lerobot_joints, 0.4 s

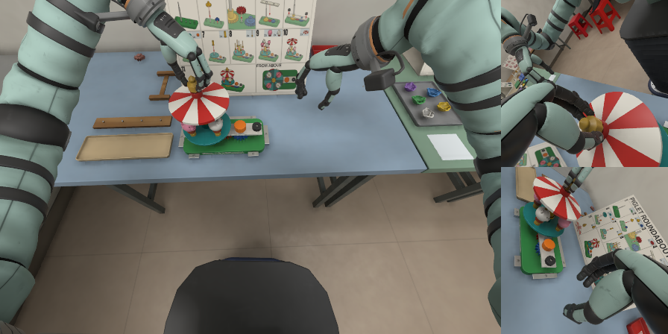R joints 73 54 -25 118 110 -109 58, 513 -120 180, 0 0 -100, 71 71 0, 35, tips 12 15 105, 20 63 105, 5 63 105. L joints 83 45 -26 83 153 -133 -4, 542 129 191, 0 0 -100, 35 94 0, 21, tips 14 -22 104, 20 -55 105, 5 -56 105. Torso joints 134. Base. Head 1 46. Camera 213 2 440, 47 1 -88, 2 -100 0
{"right_j1.pos": 72.7, "right_j2.pos": 54.5, "right_j3.pos": -24.6, "right_j4.pos": 118.4, "right_j5.pos": 109.7, "right_j6.pos": -109.2, "right_j7.pos": 57.6, "right_grip.pos": 44, "right_thumb_x.pos": 12.5, "right_thumb_y.pos": 15.3, "right_thumb_z.pos": 104.5, "right_index_x.pos": 19.9, "right_index_y.pos": 63.3, "right_index_z.pos": 105.3, "right_middle_x.pos": 5.4, "right_middle_y.pos": 63.1, "right_middle_z.pos": 105.1, "left_j1.pos": 82.6, "left_j2.pos": 44.6, "left_j3.pos": -26.0, "left_j4.pos": 82.6, "left_j5.pos": 153.1, "left_j6.pos": -132.6, "left_j7.pos": -3.5, "left_grip.pos": 26, "left_thumb_x.pos": 14.0, "left_thumb_y.pos": -22.3, "left_thumb_z.pos": 104.3, "left_index_x.pos": 20.1, "left_index_y.pos": -55.3, "left_index_z.pos": 104.6, "left_middle_x.pos": 5.2, "left_middle_y.pos": -56.0, "left_middle_z.pos": 105.2, "t1.pos": 134.4, "forward.pos": 0.0, "left.pos": 0.0, "turn_left.pos": 0.0, "pan.pos": 1.0, "tilt.pos": 46.0}

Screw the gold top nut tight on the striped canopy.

{"right_j1.pos": 72.7, "right_j2.pos": 54.5, "right_j3.pos": -24.6, "right_j4.pos": 118.4, "right_j5.pos": 109.8, "right_j6.pos": -109.2, "right_j7.pos": 57.7, "right_grip.pos": 44, "right_thumb_x.pos": 12.4, "right_thumb_y.pos": 15.4, "right_thumb_z.pos": 104.5, "right_index_x.pos": 19.9, "right_index_y.pos": 62.6, "right_index_z.pos": 105.3, "right_middle_x.pos": 5.0, "right_middle_y.pos": 63.0, "right_middle_z.pos": 105.3, "left_j1.pos": 75.1, "left_j2.pos": 49.9, "left_j3.pos": -21.4, "left_j4.pos": 101.9, "left_j5.pos": 123.9, "left_j6.pos": -112.5, "left_j7.pos": 26.2, "left_grip.pos": 34, "left_thumb_x.pos": 14.4, "left_thumb_y.pos": -19.4, "left_thumb_z.pos": 104.5, "left_index_x.pos": 20.1, "left_index_y.pos": -58.8, "left_index_z.pos": 104.7, "left_middle_x.pos": 5.2, "left_middle_y.pos": -60.3, "left_middle_z.pos": 105.3, "t1.pos": 134.2, "forward.pos": 0.0, "left.pos": -0.1, "turn_left.pos": 0.0, "pan.pos": 1.0, "tilt.pos": 46.0}
